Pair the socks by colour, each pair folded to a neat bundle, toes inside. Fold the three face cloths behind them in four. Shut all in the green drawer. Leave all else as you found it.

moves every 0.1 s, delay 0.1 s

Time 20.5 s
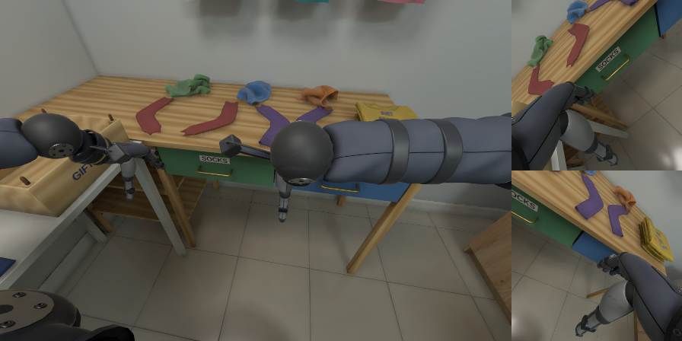C543 R519588326500600500532500595096t515488623i521606624m504606625r487607622l472604602e591535288 L430597347500600500468500405096t515512623i521394624m504394625r487393622l472396602e371532264 E518542

hold
R500498500 L500498500
R500494500e500494500 L500494500e500494500
R500488500e500488500 L500488500e500488500
R500483499e500483500 L500483500e500482500
R500478499e500480500 L500478500e500480499
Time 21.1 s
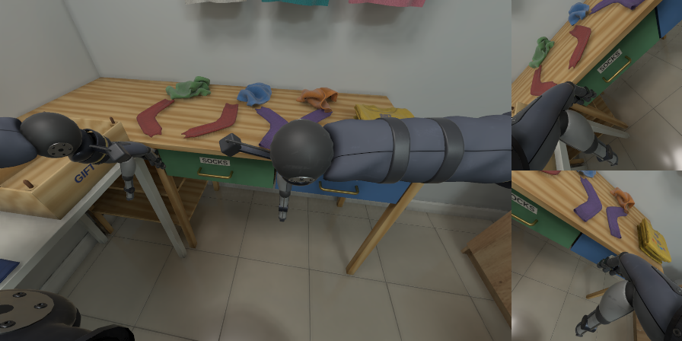C543 R519588326500600500532500595096t515488623i521606624m504606625r487607622l472604602e591534288 L431597347500600500468500405096t515512623i521394624m504394625r487393622l472396602e371532264 E518542

R500475500e500477499 L500475500e500479499
R500477500e500478499 L500477499e500480499
R500479500e500480500 L500479500e500481500
R501480500e500480500 L500480500e500480500
R501481500e500480500 L500480500e500480500
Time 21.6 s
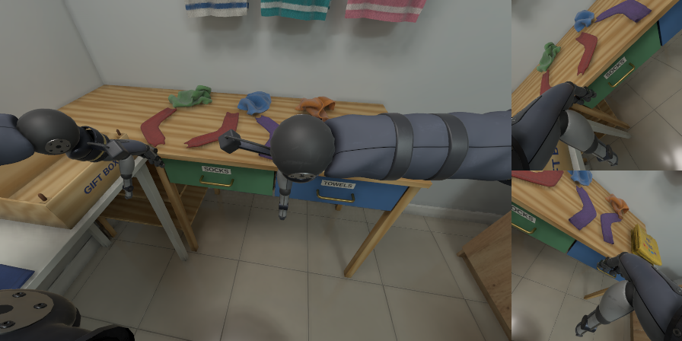C543 R519586325500600500532500595096t515488623i521606624m504606625r487607622l472604602e591533288 L430595347500600500468500405096t515512623i521394624m504394625r487393622l472396602e371531264 E518542

R500480500e500480500 L501480500e500480500
R500480500e500481500 L501480500e500481500
R500481500e500481500 L500481500e500481500
R500482500e500481500 L500482500e500481500
R500482500e500482500 L500482500e500481500
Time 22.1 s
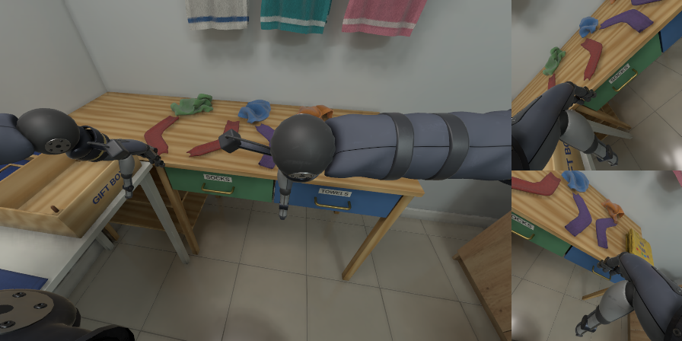C543 R519586326500600500532500595096t515488623i521606624m504606625r487607622l472604602e591533288 L430595347500600500468500405096t515512623i521394624m504394625r487393622l472396602e371531264 E518542

R500482500e500482500 L500482500e500482500
R500482500e500483500 L500482500e500482500
R500483500e500483500 L500483500e500483500
R500483500e500483500 L500482500e500483500
R500482500e500482500 L500482500e500483500
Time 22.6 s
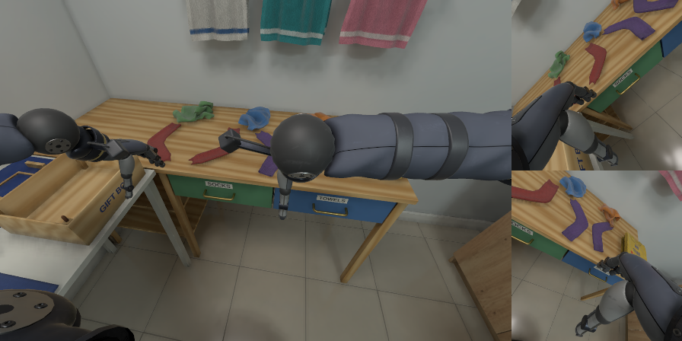C543 R519586326500600500532500595096t515488623i521606624m504606625r487607622l472604602e591533288 L430595347500600500468500405096t515512623i521394624m504394625r487393622l472396602e371531264 E518542

R500482500e500482500 L500483499e500482500
R500482499e500482500 L500482499e500482500
R500483499e500482500 L500482500e500482500
R501484500e500483500 L500483500e500483501
R501487500e500485501 L501488500e500483502
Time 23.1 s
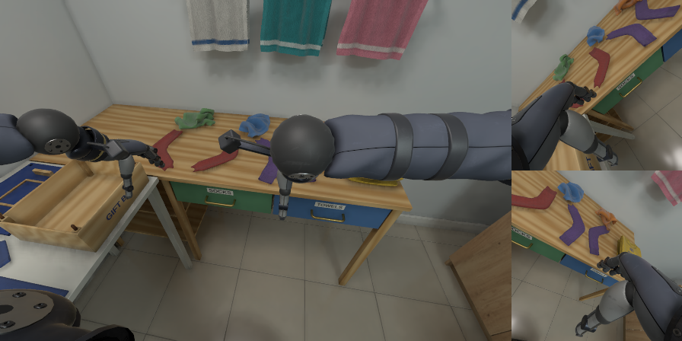C543 R519586326500600500532500595096t515488623i521606624m504606625r487607622l472604602e591533288 L430596347500600500468500405096t515512623i521394624m504394625r487393622l472396602e371531264 E518542

R500493500e500491501 L501493500e500488502
hold
hold
hold
hold
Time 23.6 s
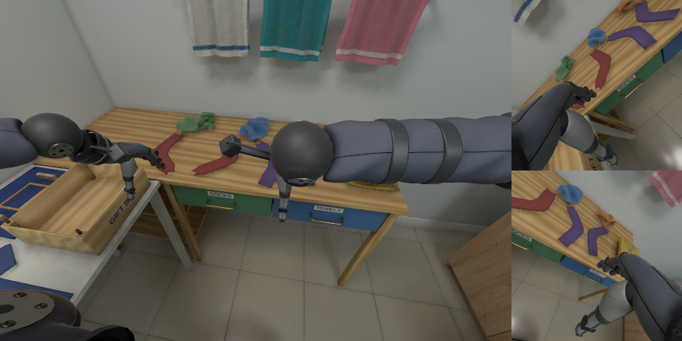C543 R519588326500600500532500595096t515488623i521606624m504606625r487607622l472604602e591534288 L431597347500600500468500405096t515512623i521394624m504394625r487393622l472396602e371532264 E518542

R502499499
R511500498
R521501496
R533502493
R542502491
R546502491
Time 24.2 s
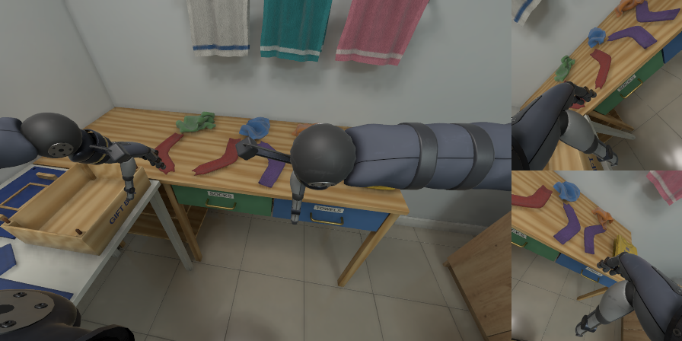C543 R529588323500600500532500595096t515488623i521606624m504606625r487607622l472604602e603536281 L431597347500600500468500405096t515512623i521394624m504394625r487393622l472396602e371532264 E518542

R545502491
R544502491
R545502491
R545502491
R545502491
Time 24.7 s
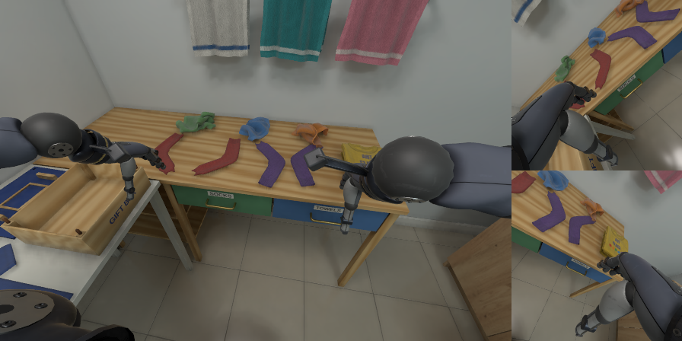C543 R554590319500600500532500595096t515488623i521606624m504606625r487607622l472604602e623540262 L431597347500600500468500405096t515512623i521394624m504394625r487393622l472396602e371532264 E518542

R545502490
R544502488
R543503487
R543503486
R543503485e514508450
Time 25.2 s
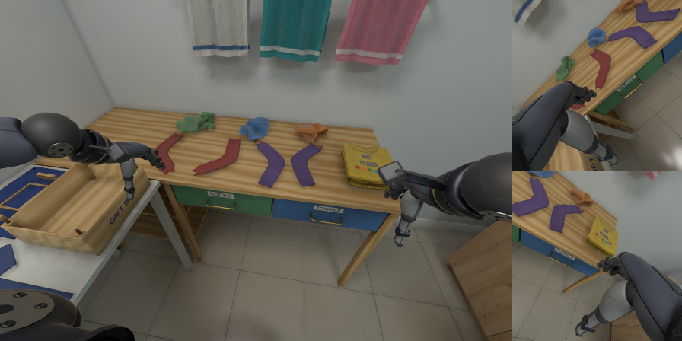C543 R577591313500600500532500595096t515488623i521606624m504606625r487607622l472604602e635546237 L431597347500600500468500405096t515512623i521394624m504394625r487393622l472396602e371532264 E518542

R542503483e510508450
R541504481e506510451
R541504480
R540504479
R540504479
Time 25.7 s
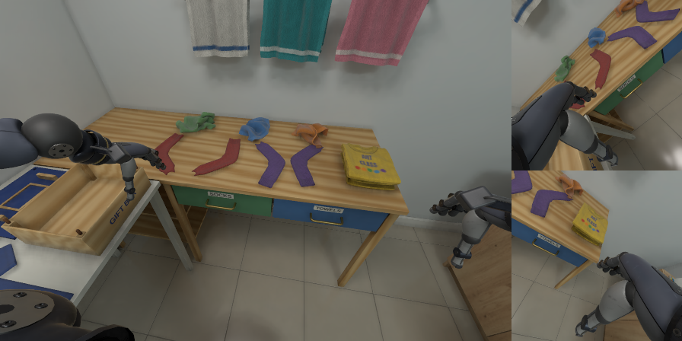C543 R599593303500600500532500595096t515488623i521606624m504606625r487607622l472604602e638552210 L431597347500600500468500405096t515512623i521394624m504394625r487393622l472396602e371532264 E518542

R540504478
R539504478
R536504479
R532503482
R525503486
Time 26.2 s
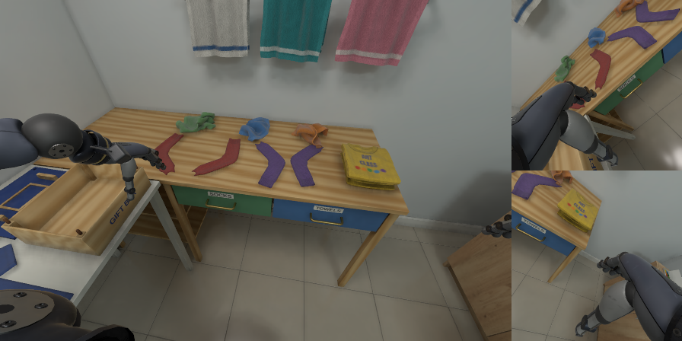C543 R619596291500600500532500595096t515488623i521606624m504606625r487607622l472604602e634556189 L431597347500600500468500405096t515512623i521394624m504394625r487393622l472396602e371532264 E518542

R518502490
R510501495
hold
hold
hold
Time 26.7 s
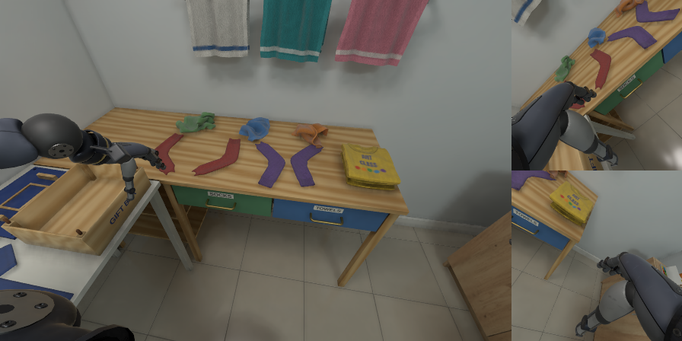C543 R626596288500600500532500595096t515488623i521606624m504606625r487607622l472604602e632557185 L431597347500600500468500405096t515512623i521394624m504394625r487393622l472396602e371532264 E518542

B501500503
B502500512
B505500525
R499500501 L499501500 B507500539
L498501500 B510500551
R499500502 B512501561
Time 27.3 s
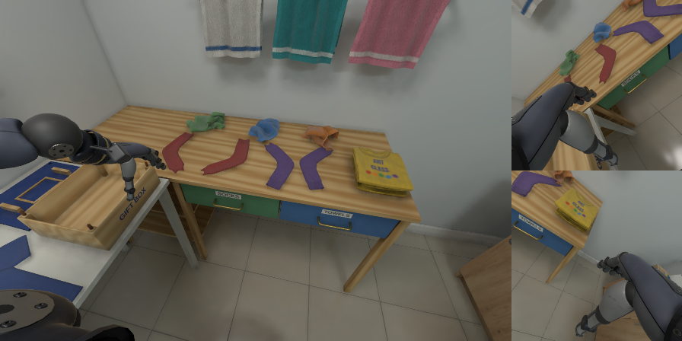C543 R626597288500600500532500595096t515488623i521606624m504606625r487607622l472604602e633557189 L430597347500600500468500405096t515512623i521394624m504394625r487393622l472396602e370531262 E518542

B513501568
R499500501 B514501573
L499500500 B515501576
B515501577
B514501575
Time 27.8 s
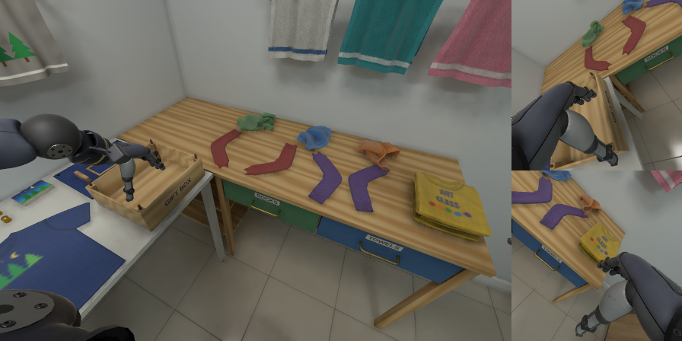C543 R626597288500600500532500595096t515488623i521606624m504606625r487607622l472604602e634557191 L430597347500600500468500405096t515512623i521394624m504394625r487393622l472396602e370531261 E518542

B513501570
B512501564
B511501555
B509501544
R501500499 L501500500 B506500531
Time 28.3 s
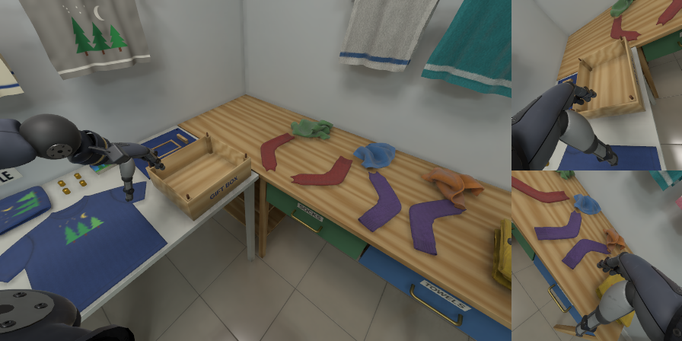C543 R626596288500600500532500595096t515488623i521606624m504606625r487607622l472604602e633557188 L430598347500600500468500405096t515512623i521394624m504394625r487393622l472396602e371531262 E518542

B503500518
L501499499 B503500506
R501499498 L501499500 B510500500
B522500499
B535500499
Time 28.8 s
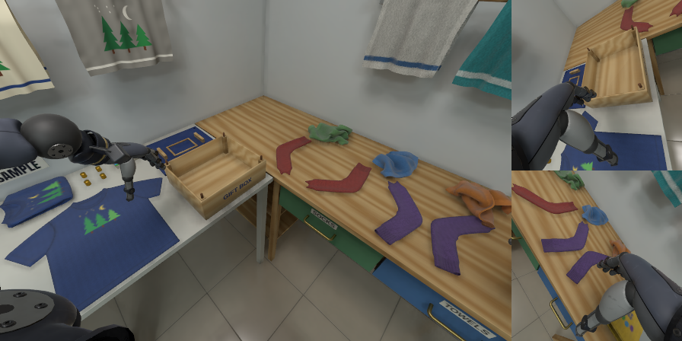C543 R626596288500600500532500595096t515488623i521606624m504606625r487607622l472604602e633557189 L431597347500600501468501405096t515512623i521394624m504394625r487393622l472396602e372532267 E518542

B546500499
L501502503 B555500499
R500501501 B561500499
B564500499
B564500500
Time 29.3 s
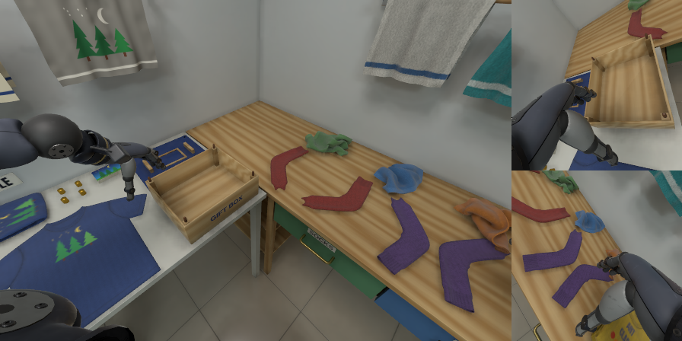C543 R626596288500600500532500595096t515488623i521606624m504606625r487607622l472604602e633557189 L430597347500600501468500405096t515512623i521394624m504394625r487393622l472396602e372532268 E518542

B562500500
B557500500
B549500500
B538500500
B526500499
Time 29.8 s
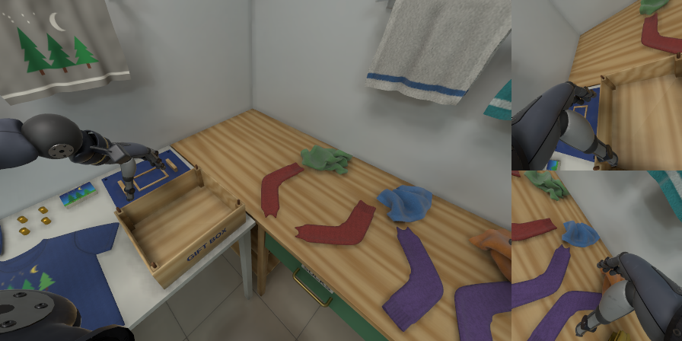C543 R626597287500600500532500595096t515488623i521606624m504606625r487607622l472604602e633557186 L430598347500600500468500405096t515512623i521394624m504394625r487393622l472396602e371531265 E518542

B513500499
B505500495
B504500484
B507500468
R502501501 L502500502 B511500453
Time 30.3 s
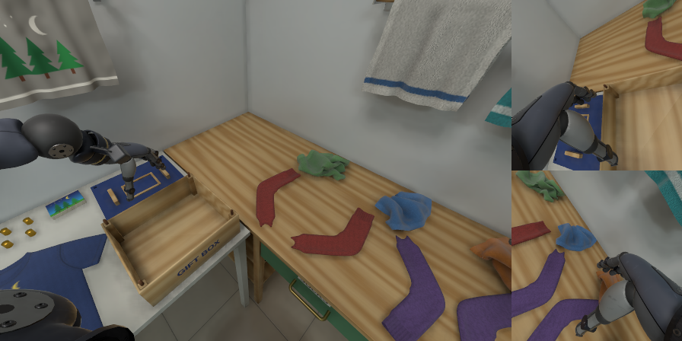C543 R626596288500600500532500595096t515488623i521606624m504606625r487607622l472604602e633557185 L431597347500600501468501405096t515512623i521394624m504394625r487393622l472396602e372532267 E518542

L503500503 B514499442
R502501500 L503500501 B517499433
R501500498 B518499428
B518499426
L500500500 B517499428
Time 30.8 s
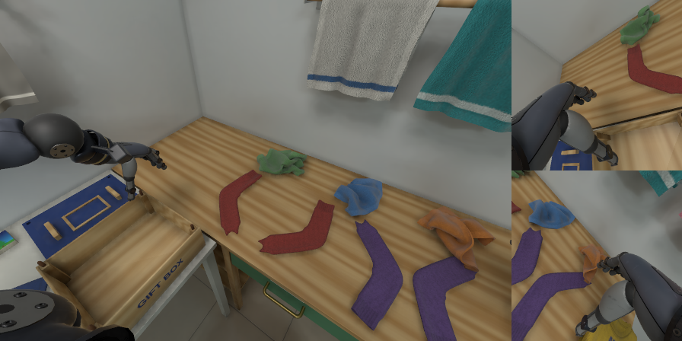C543 R626596287500600500532500595096t515488623i521606624m504606625r487607622l472604602e632557182 L431597347500600500468500405096t515512623i521394624m504394625r487393622l472396602e373532269 E518542

B516499434
B514499443
R499500500 B511499455
B508500470
R499499500 L498499499 B504500486
